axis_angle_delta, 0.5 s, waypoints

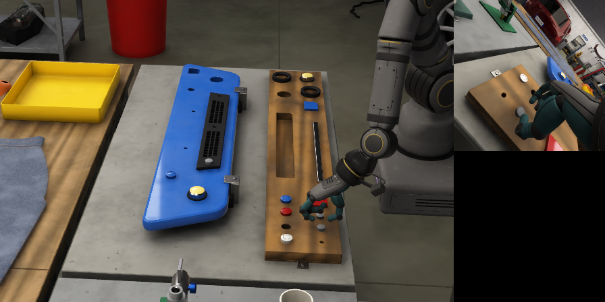R 310 243 19, 0 0 -100, 100 8 0, 15, tips 15 20 91, 14 59 91, 5 37 62. Base. Camera 454 1587 969, 4 -86 -50, -100 -6 2

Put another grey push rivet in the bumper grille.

position: 0.0 0.1 -2.2; rotation: 0.26 0.66 0.71 0.6; gripper: 1.5; thumb: 0.0 0.0 0.0; index: 0.0 0.0 0.0; middle: 0.0 0.0 0.0
base: 0.0 0.0 0.0
